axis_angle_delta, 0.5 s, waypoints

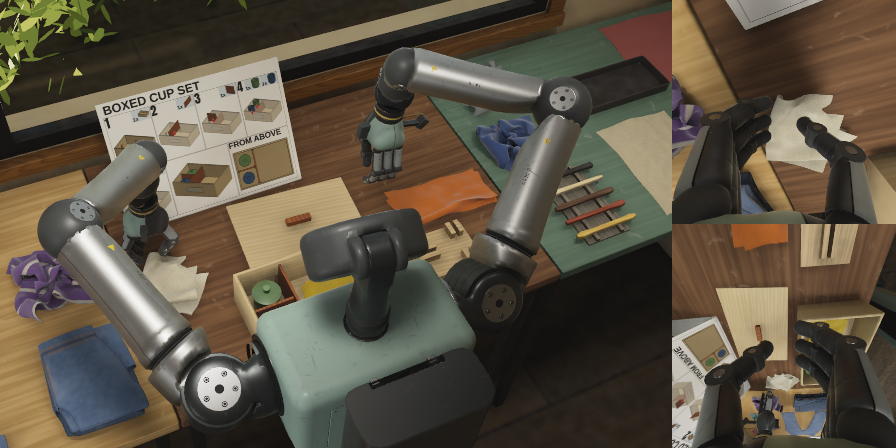R 501 -251 245, 0 14 -99, -100 -1 0, 24, tips 0 -22 145, 23 20 146, 0 20 146, -23 20 147. L 608 210 58, 1 1 -100, -34 -94 -2, 29, tips 0 24 145, 23 -22 147, 0 -22 147, -23 -22 147. Base. Camera -525 382 1554, 55 -30 -78, -42 -91 5

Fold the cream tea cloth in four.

right position: 0.0 0.0 0.0; gripper: 2.5; thumb: 0.0 -0.1 0.0; index: 0.0 0.0 0.0; middle: 0.0 0.1 0.0; ring: 0.0 0.0 0.0
left position: 0.3 0.4 -0.2; rotation: -0.02 -0.05 -1.00 8.9; gripper: 2.9; thumb: 0.0 0.0 0.0; index: 0.0 0.0 0.0; middle: 0.0 0.0 0.0; ring: 0.0 0.0 0.0
base: 0.0 0.0 0.0
